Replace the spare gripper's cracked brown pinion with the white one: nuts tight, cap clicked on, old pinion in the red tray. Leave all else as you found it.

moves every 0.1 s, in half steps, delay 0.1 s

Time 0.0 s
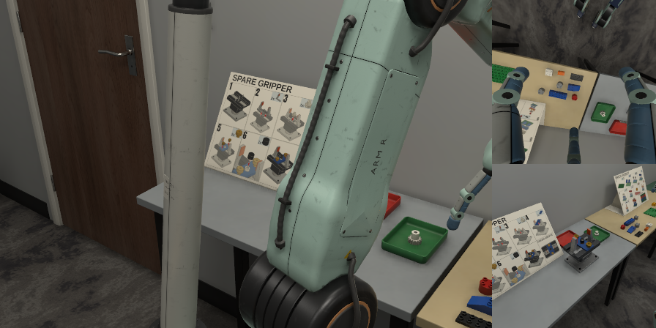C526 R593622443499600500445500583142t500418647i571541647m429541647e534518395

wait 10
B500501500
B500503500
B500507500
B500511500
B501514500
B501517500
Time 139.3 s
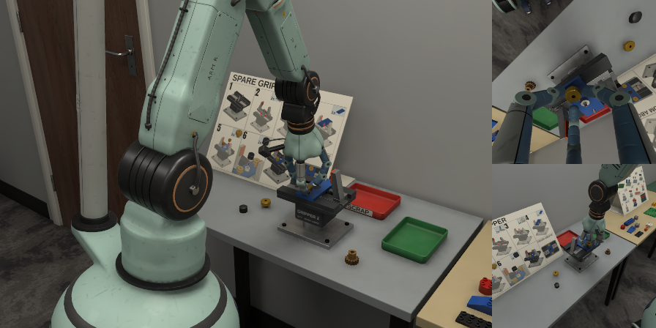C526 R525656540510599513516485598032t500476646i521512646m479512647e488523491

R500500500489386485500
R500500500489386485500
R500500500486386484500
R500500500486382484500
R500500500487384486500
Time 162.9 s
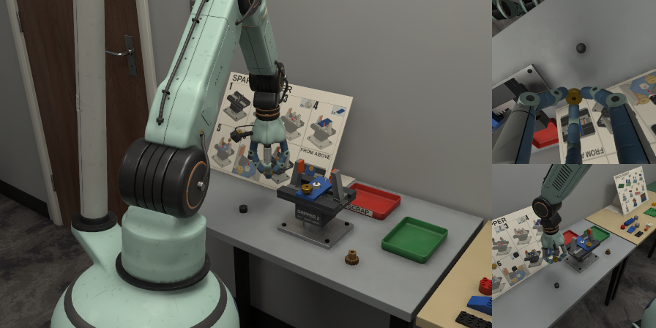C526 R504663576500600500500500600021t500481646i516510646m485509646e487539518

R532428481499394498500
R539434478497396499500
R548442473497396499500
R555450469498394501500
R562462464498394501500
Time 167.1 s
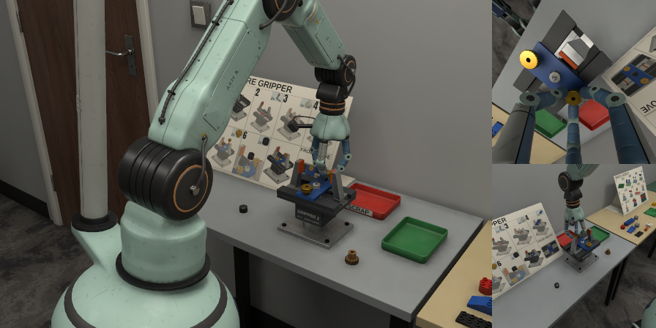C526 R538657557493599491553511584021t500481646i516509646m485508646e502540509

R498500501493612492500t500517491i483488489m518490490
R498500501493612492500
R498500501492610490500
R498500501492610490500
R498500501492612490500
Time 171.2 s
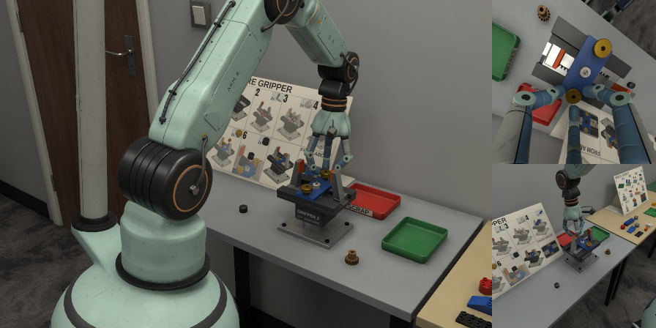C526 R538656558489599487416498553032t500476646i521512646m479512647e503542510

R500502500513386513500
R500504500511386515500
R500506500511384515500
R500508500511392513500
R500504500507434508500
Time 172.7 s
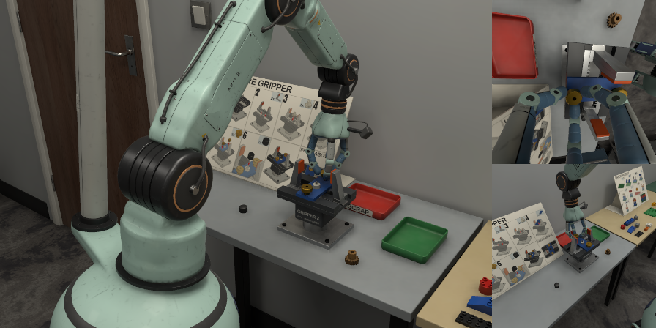C526 R538657557490599487407486467024t500479647i518510647m484511648e503542510

R500500500489614485500t500516492i482490489m517488488
R500500500489616485500t500514493i483491490
R500498500489616485500m515488490
R501498497489616487500i483492491m514488491
R499498498489616487500
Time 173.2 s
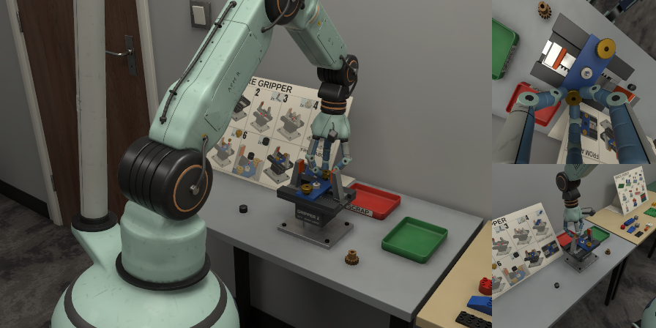C526 R538657558490599487427501568021t500480646i517508645m486509645e503542510

R499498498487614486500
R499498498487618486500
R499498498487616487500
R499498498489614487500
R499500498487616486500
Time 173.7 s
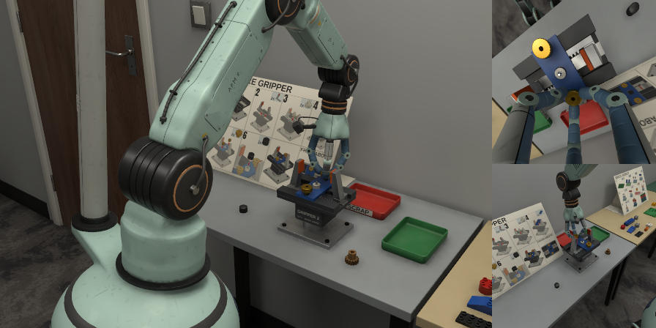C526 R538657558489599488528515595021t500480646i516508645m485509645e503542510

R497500499487616486500i485493493m515488491
R497498499487616486500
R497498499489616487500
R497500499489618487500
R497500499487616487500t500514493i487492493m517487489
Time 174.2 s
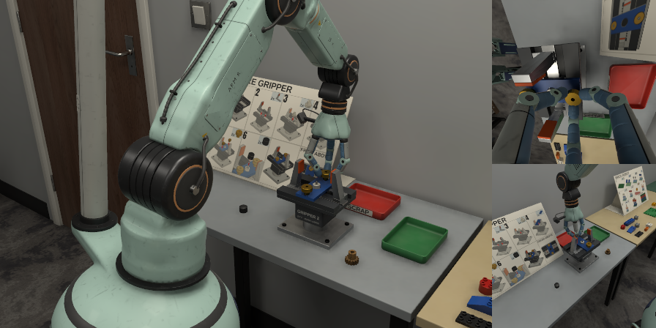C526 R538657558490599488598512517020t500481646i514509644m484509646e503542510

R497500499487614487500
R497500499487616486500i488491494
R497498499487618486500
R498500501489616487500
R498500501489616487500
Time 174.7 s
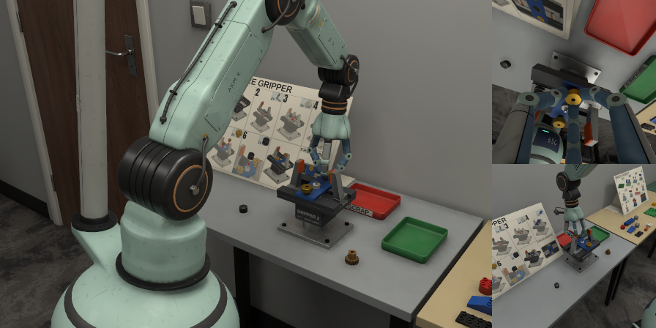C526 R538657557490599487569498427020t500481645i515509644m483508646e503542510

R498500501487616486500
R498500501487616486500
R498500501489608487500
R498500501493568492500t500512495i486490492
hold
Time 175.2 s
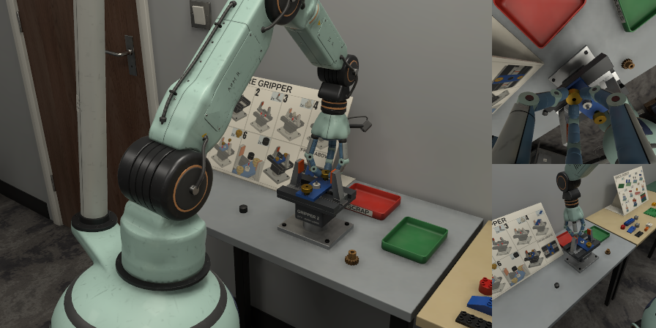C526 R538657557490599488462485409020t500482645i516509645m484509646e503542510

hold
hold
R500500500501490502500t500506497i492495496m509493495
R500498500502472506500t500501500i499500500m500500501
R498496501505436509500t500498500i502501500m498501500
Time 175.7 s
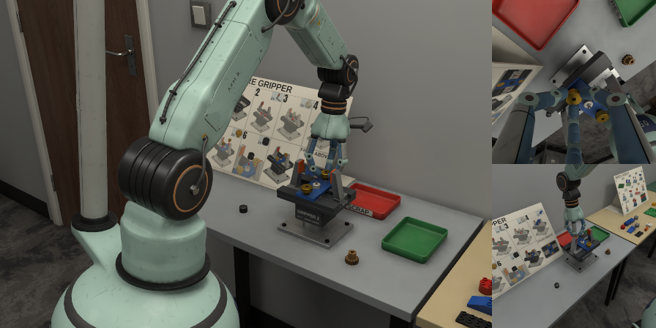C526 R538657557490599487461484409021t500481645i516510645m484509646e503542510

R498494501510402511500t500497500i503501500m498502499
R500492500511388513500
R500494500511386515500
R500498500511386515500t500501500m497501500
R500500500511384515500t500500501i501500500
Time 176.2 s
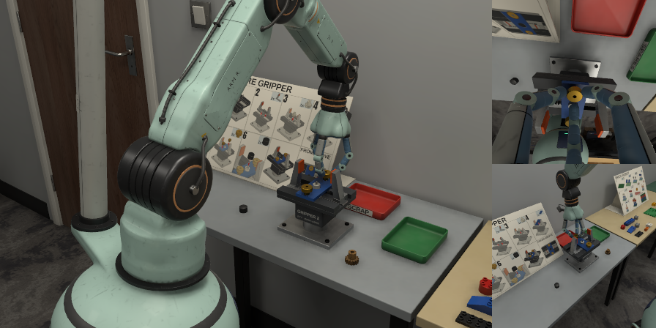C526 R538656557490599487555495417028t500478645i519511646m481511646e503541510

R500500500511384515500
R500500500511384515500t500498501i502501501
R500500500511384515500m500501500
R500502500511384515500t500498500
R500502500513382514500
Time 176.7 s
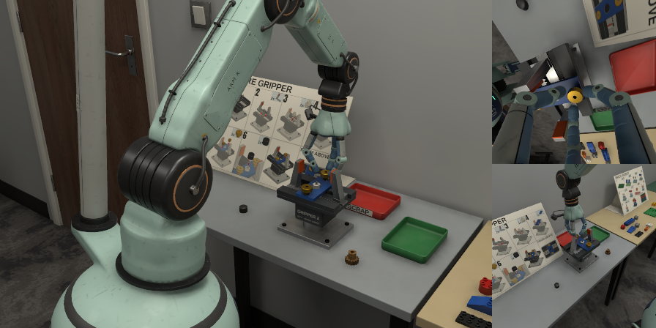C526 R538656557489599487599512511031t500477646i521512647m479512646e503541510

R500500500513384513500t500499500
R500498500511384513500
R500500500511384515500
R500500500511384515500
R502500499511382513500
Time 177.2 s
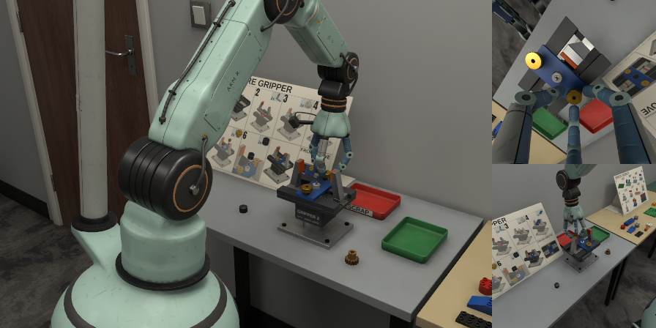C526 R538656557490599487544516589032t500476646i521512647m479512646e503541510

R500500500511386513500
R500500500511386515500
R500500500511386515500
R500500500511384513500
R500500500511382513500
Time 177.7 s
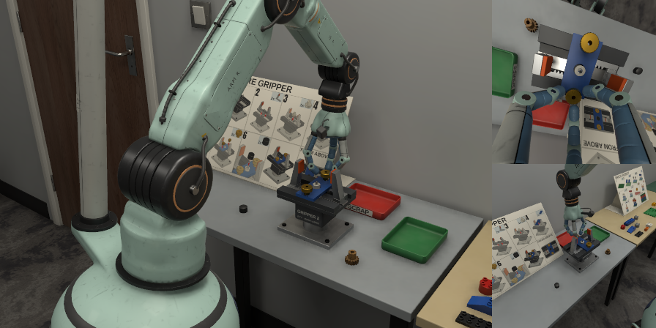C526 R538656557489599487431502572032t500476646i521512647m479512646e503541510

R500500500511384515500
R500502500511384515500
R500506500511384515500
R500508500511384515500
R500506500513392513500
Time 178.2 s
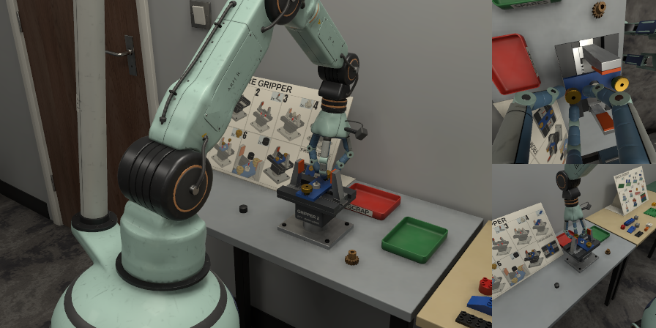C526 R538656557489599487405486471032t500476646i521512647m479512646e503542510

R500504500509432508500
hold
R500500500500496500500
hold
Rt500504500i496497500m503498500
